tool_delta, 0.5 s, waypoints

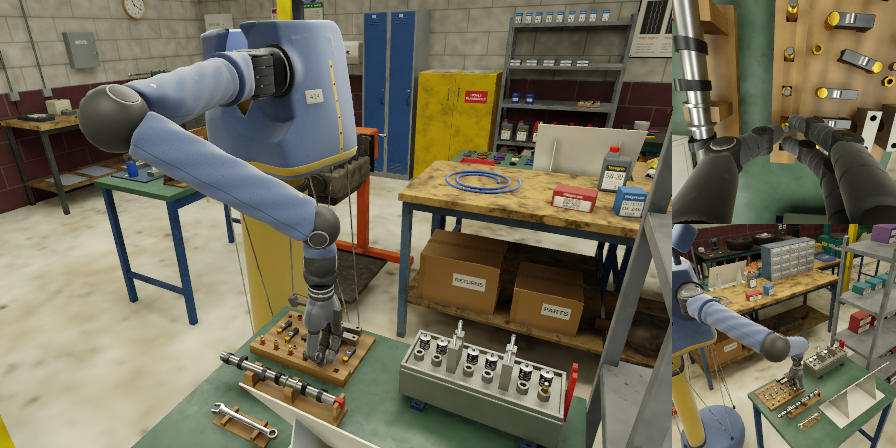R -46 719 826, -1 100 -1, 47 1 88, 0, tips 0 -11 176, 15 14 179, -15 7 176. Camera 763, -1 41 91, 100 2 0

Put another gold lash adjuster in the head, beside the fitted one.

R452506421500500500500t500505498i500494497m500500500
